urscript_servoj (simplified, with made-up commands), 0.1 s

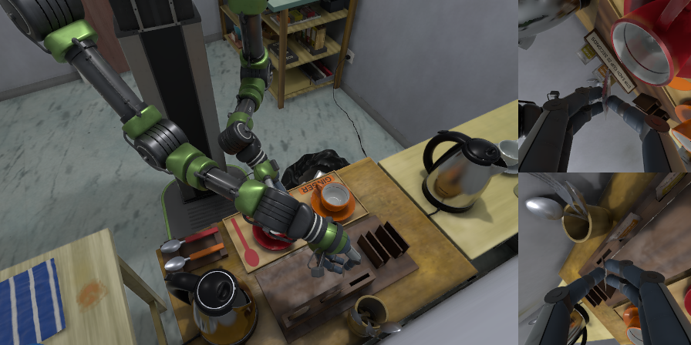R joints -34 37 63 29 -37 149, 682 245 160, 29 36 -89, -54 -70 -46, 0, tips 0 -8 145, 12 9 146, -12 9 146. L joints -29 -23 124 -46 -83 7, 480 179 135, 96 9 -28, -27 67 -69, 3, tips 0 12 145, 12 -10 146, -12 -7 147. Torso joints 576. Base. Camera 871 -9 865, -58 18 -80, 33 94 -3
right: servoj([-0.5912, 0.6483, 1.1036, 0.4983, -0.6527, 2.6021])
right: rq_move(255)
right: set_thumb([0.000, -0.008, 0.145])
right: set_index([0.012, 0.009, 0.146])
right: set_middle([-0.012, 0.009, 0.146])
left: servoj([-0.4977, -0.3995, 2.1667, -0.7945, -1.4516, 0.1147])
left: rq_move(250)
left: set_thumb([0.000, 0.012, 0.145])
left: set_index([0.012, -0.010, 0.146])
left: set_middle([-0.012, -0.007, 0.147])
set_torso([0.576])
set_base([0.000, 0.000, 0.0000])

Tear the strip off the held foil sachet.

right: servoj([-0.6238, 0.6621, 0.9862, 0.5302, -0.4367, 2.5793])
right: set_thumb([0.000, -0.004, 0.144])
right: set_index([0.012, 0.005, 0.145])
right: set_middle([-0.012, 0.005, 0.145])
left: servoj([-0.5832, -0.4175, 2.0671, -1.0690, -1.3943, 0.1495])
left: rq_move(255)
left: set_thumb([0.000, 0.007, 0.143])
left: set_index([0.012, -0.007, 0.145])
left: set_middle([-0.012, -0.002, 0.145])
